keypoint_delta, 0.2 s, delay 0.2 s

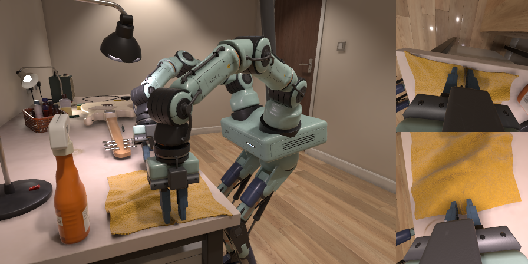R -130 301 694, 17 86 -48, -94 0 -34, 22. L -50 306 461, 0 100 -1, -94 0 -33, 22. Camera 320, 0 27 96, 100 0 0

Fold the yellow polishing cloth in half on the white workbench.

R500503499491500499508500505 L500504500508500505491500499
